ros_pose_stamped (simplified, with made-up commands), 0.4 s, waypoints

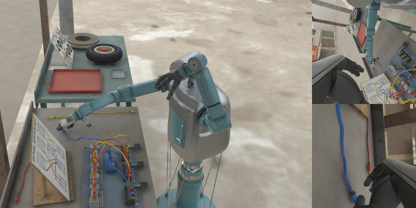R 745 -342 872, 10 -58 -81, 99 17 0, 13, tips 18 27 106, 17 67 107, 7 43 74. L 388 276 1392, 58 5 -81, 0 100 6, 96, tips 15 12 123, 21 -106 124, 4 -106 125. Base. Camera 1031 1592 2153, -37 -79 -49, -92 39 7
right_pose: {position: {x: 0.7448, y: -0.3416, z: 0.8719}, orientation: {x: 0.614, y: 0.727, z: -0.199, w: 0.234}}
right_gripper: {position: 0.0132}
right_thumb: {thumb_x: 0.0175, thumb_y: 0.0268, thumb_z: 0.1062}
right_index: {index_x: 0.0173, index_y: 0.0668, index_z: 0.1073}
right_middle: {middle_x: 0.0066, middle_y: 0.0433, middle_z: 0.0738}
left_pose: {position: {x: 0.3875, y: 0.2765, z: 1.3923}, orientation: {x: 0.011, y: 0.951, z: 0.030, w: 0.306}}
left_gripper: {position: 0.0960}
left_thumb: {thumb_x: 0.0152, thumb_y: 0.0120, thumb_z: 0.1231}
left_index: {index_x: 0.0212, index_y: -0.1057, index_z: 0.1242}
left_middle: {middle_x: 0.0041, middle_y: -0.1063, middle_z: 0.1253}
base: {forward: 0.0000, left: 0.0000, turn_left: 0.000}

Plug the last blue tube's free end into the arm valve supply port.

right_pose: {position: {x: 0.7502, y: -0.3658, z: 0.8359}, orientation: {x: 0.618, y: 0.724, z: -0.200, w: 0.233}}
right_gripper: {position: 0.0136}
right_thumb: {thumb_x: 0.0174, thumb_y: 0.0267, thumb_z: 0.1062}
right_index: {index_x: 0.0169, index_y: 0.0670, index_z: 0.1072}
right_middle: {middle_x: 0.0066, middle_y: 0.0436, middle_z: 0.0732}
left_pose: {position: {x: 0.3876, y: 0.2765, z: 1.3920}, orientation: {x: 0.011, y: 0.951, z: 0.030, w: 0.306}}
base: {forward: 0.0000, left: 0.0003, turn_left: 0.000}
